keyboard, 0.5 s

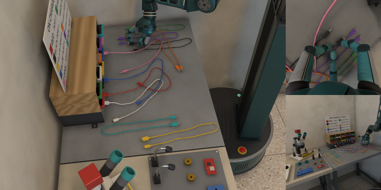R -88 1041 1161, -42 91 5, -38 -22 90, 25, tips 0 -13 150, 29 17 152, -14 8 151. Base. Camera 1058, -5 78 62, 100 6 0

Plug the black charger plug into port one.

> d3 s7 q3 thumb 0 1 -1 middle 1 -1 -1
